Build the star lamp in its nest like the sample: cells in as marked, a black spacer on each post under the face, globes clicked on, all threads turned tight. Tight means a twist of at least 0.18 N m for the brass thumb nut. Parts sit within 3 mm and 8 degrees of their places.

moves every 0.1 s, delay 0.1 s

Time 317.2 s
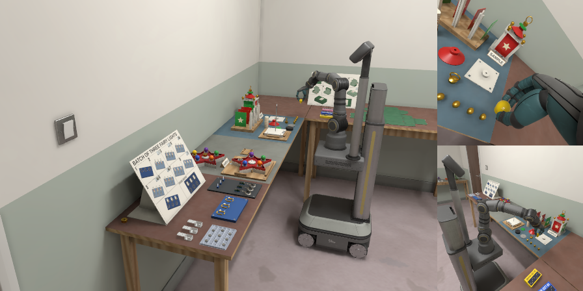C522 R655675927500600500418500558018t513523604i520554605m505552605e697627838

B500548500
B499552500
B499556500
B499560500
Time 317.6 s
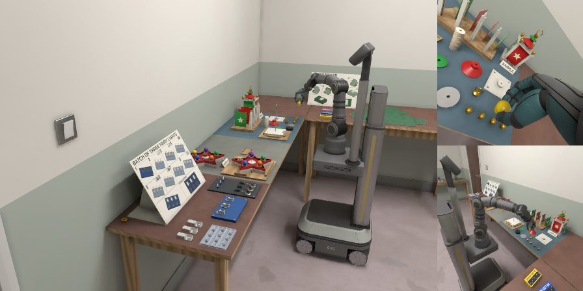C522 R648675907500600500418500558018t513523604i520554605m505552605e689627819

B500563500
B500565500
B500568500
B499570499
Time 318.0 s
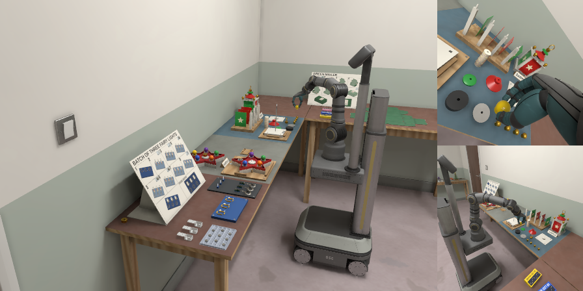C522 R638675882500600500418500558018t513523604i520554605m505552605e680627793

B499572499
B499573500
B499574500
B499575500
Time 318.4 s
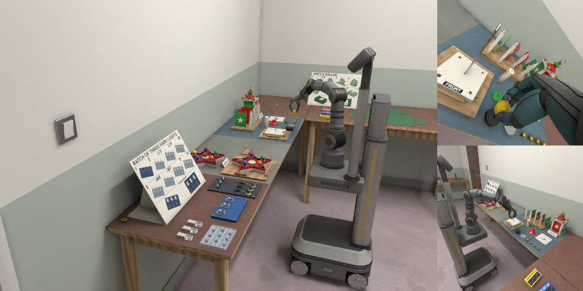C522 R628675853500600500418500558018t513523604i520554605m505552605e670627764

B500576500
B500576500
B499575500
B499575500
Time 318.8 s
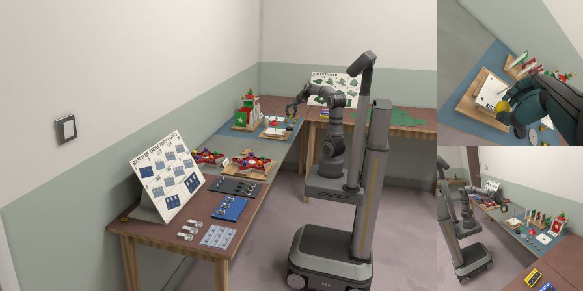C522 R617675822500600500418500558018t513523604i520554605m505552605e659627734

B499574500
B499573500
B499571500
B500569500
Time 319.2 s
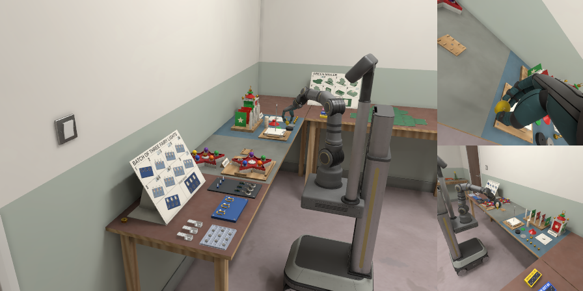C522 R606675792500600500418500558018t513523604i520554605m505552605e648627703

B500567500
B500565499
B499562499
B499558500
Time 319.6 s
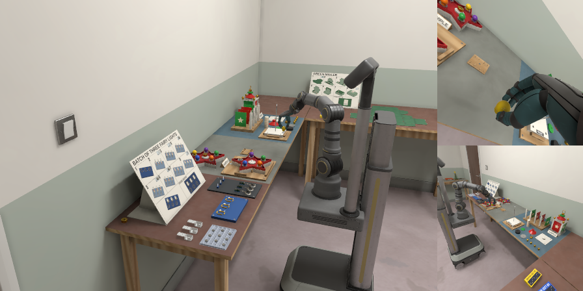C522 R596675764500600500419500558018t513523604i520554605m505552605e638627676

B499555500
B500552500
B500548500
B500544500
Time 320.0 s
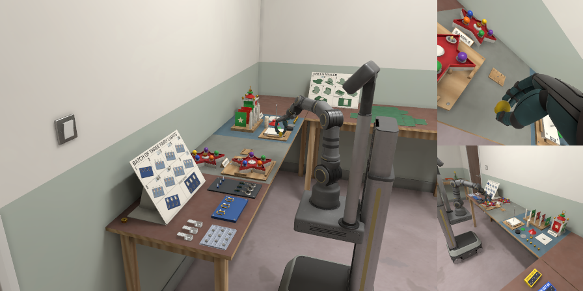C522 R588675742500600500419500558018t513523604i520554605m505552605e630627653

Rt500513496 B499539500
B499535500
B500530500
B500526500
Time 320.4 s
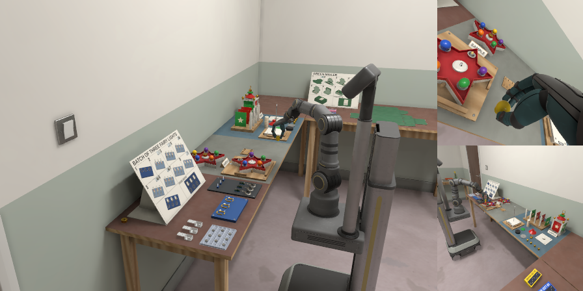C522 R583675725500600500419500558018t513523604i520554605m505553605e624627637

B500521500
B500516500
B500510500
B500505500
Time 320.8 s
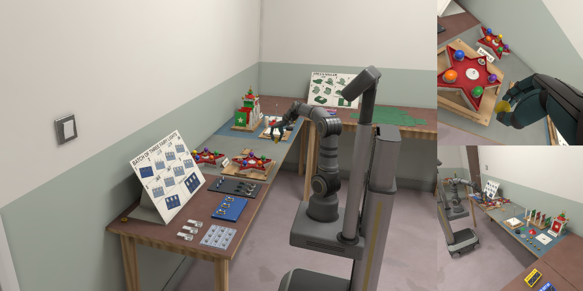C522 R579674716500600500419500558018t512523604i520554605m505553605e621627628

hold
hold
hold
hold
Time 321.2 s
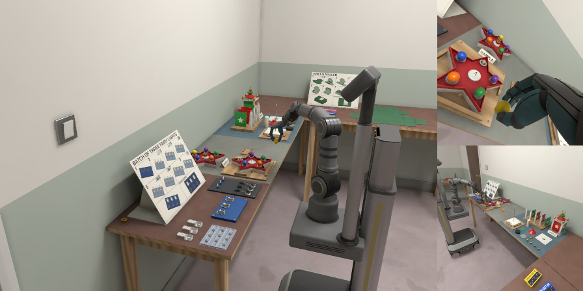C522 R579675715500600500419500558018t512523604i520554605m505553605e621627627

R487503501
R473507501500501500500
R457511502500505500500
R448514502500510500500
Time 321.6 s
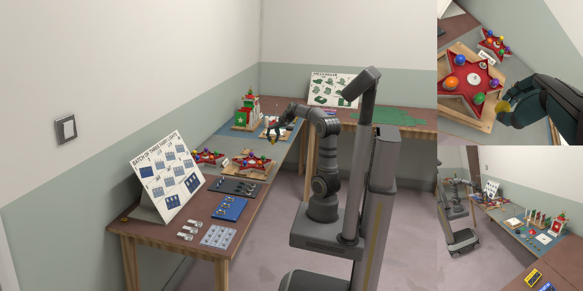C522 R573676716500600500419500559018t512523604i520554605m505553605e620628628

R441515502500514500500
R438516502500517500500t501514496
R438516501500517500500t501515496i499493498m500493497
R442516501501516501500t501517495i499492498m500492497
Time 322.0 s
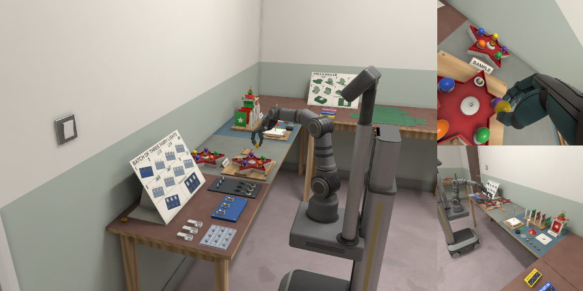C522 R551682716501600499432501573018t512523604i520554605m505553605e613629632

R451516501501513501500t502518495i499491498
R461517502501510501500
R475518501i499491497
R486518501500502500500t501512497i499494498m500494498
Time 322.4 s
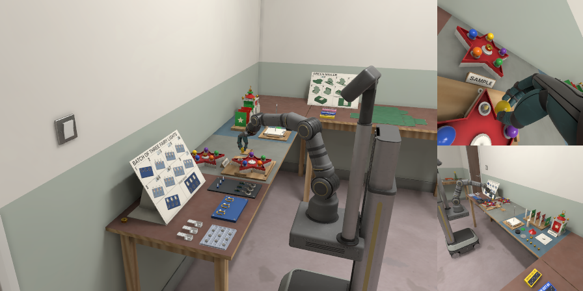C522 R533688716500600500444500583017t513524604i520554606m506553605e602632637

R495512500
hold
hold
hold
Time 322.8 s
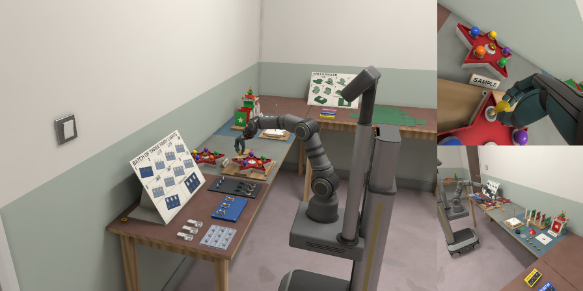C522 R531692716500600500444500583018t513523605i520554605m506553605e599634638

hold
R500500501
R500501501
R500503501
R500504500
R500505501
R500505501
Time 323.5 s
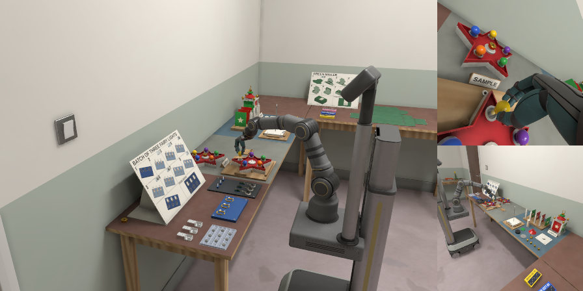C522 R531693716500600500444500583018t513523605i520554605m506553605e599634639

R500506501
R500506500
R500506500
R500506500
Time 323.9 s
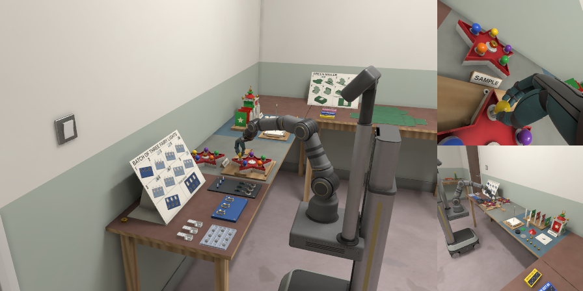C522 R531696717500600500444500583018t513523605i520554605m506553605e599634639

R500506500
R500506500
R500506500t502513496
R500505500
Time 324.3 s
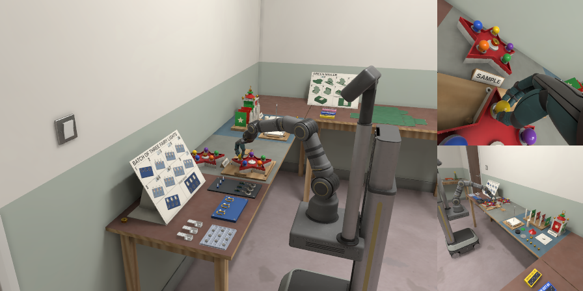C522 R531698716500600500444500583018t513523605i520554605m506553605e599634639

hold
Rt502514496i499493498m499493497
Rt502516495i499492497m499492496
Rt502518494i498491497m499491496
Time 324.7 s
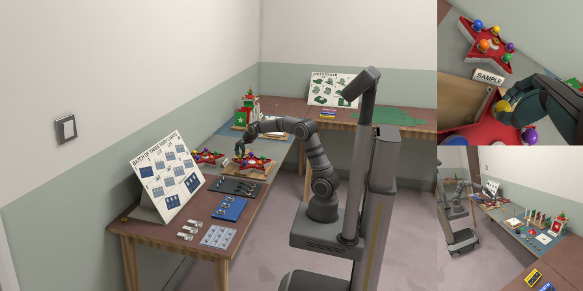C522 R531699717500600500444500583018t513523604i520554605m506553605e599634639

Rt503521493i498489497m499490496
R500504501t504531486i497484494m499486493
R500506501t504531486m500485493
R500508500t503532486i498483494
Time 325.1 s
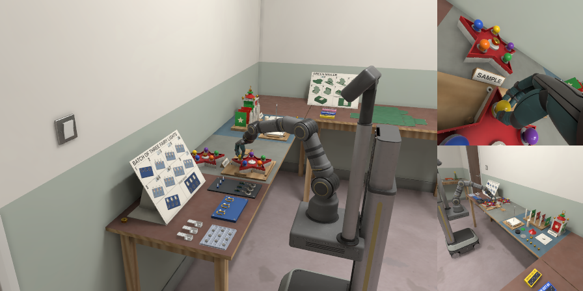C522 R531699717500600500444500583016t514524604i520554605m504552605e599634639

R500510500
R499512500
R499513500
R499515499
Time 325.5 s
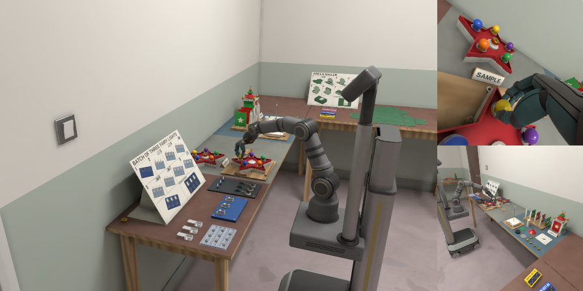C522 R531699717499600501445499583016t514524604i521553605m507552604e598634639

R499516499
hold
hold
R499508499
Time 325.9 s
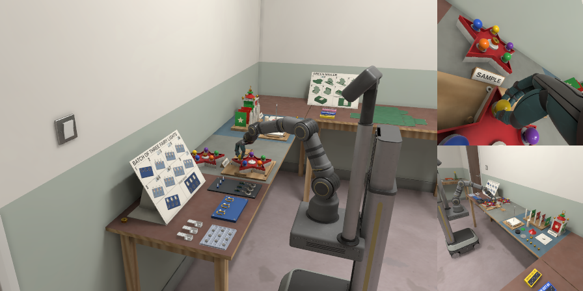C522 R531699717499600501445498583016t514524604i521553605m507552604e598634639

R499500499t501525491i497488496m498489496
R499499500t500509498i499496499m499496499
Rt500499500i500501500m500500499
Rt501498500m501501499
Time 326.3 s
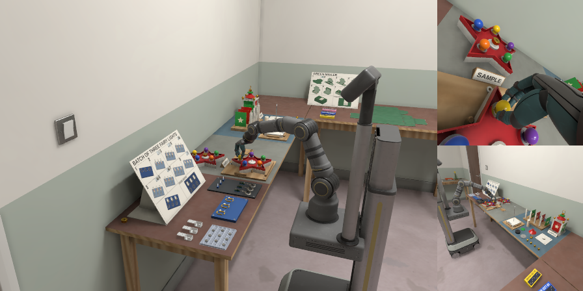C522 R531699717500600500444500583017t514523605i521554606m506552605e599634639

Rt500498500i500501500m501502500
R499500500t500498500i500502500m501502500
Rt500495500i500506500m500506500
Rt499495499i499507499m500508500
R500500500t499497500i499505500m499507501
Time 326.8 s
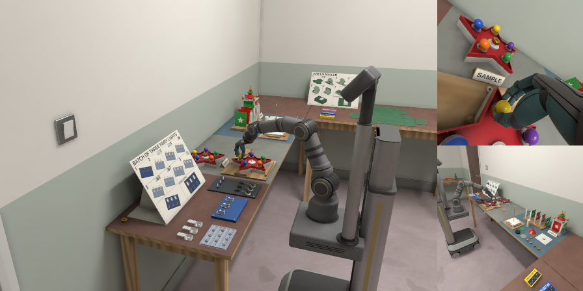C522 R531699717500600500444500583024t514519605i521557606m507556604e598634639

Ri499502500m499503501
R500498500t499498500i499503500m499503500
R501488500
R503476500500502500500i500502500m500502500
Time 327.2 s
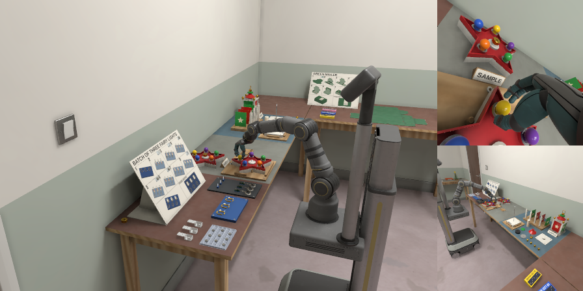C522 R531699717500600500444500583034t513516604i520562605m506562605e599634639

R511468501500509500500
R520469501500517500500
R527475501500525500500
R529483501500527500500
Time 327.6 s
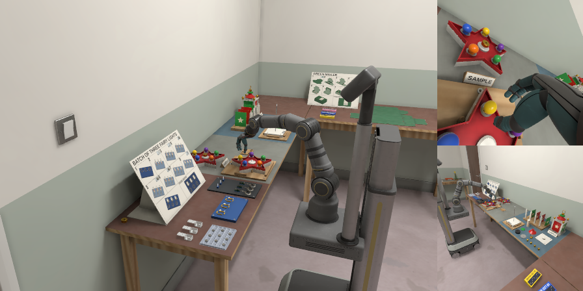C522 R535689717500600500453500588037t513515604i520564605m506564605e601633636

R527490501500523500500
R522494501500515500500
R513497500
hold
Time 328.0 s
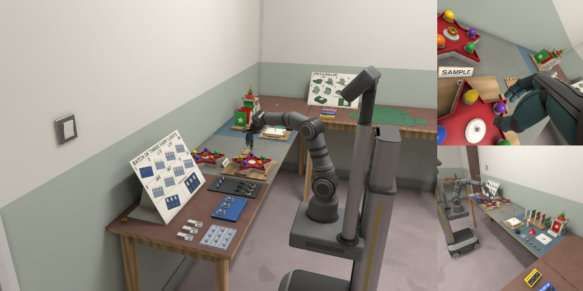C522 R545684717499600500481500598037t513515604i520564605m506564605e604631633

R501500500
hold
hold
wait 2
B500503500
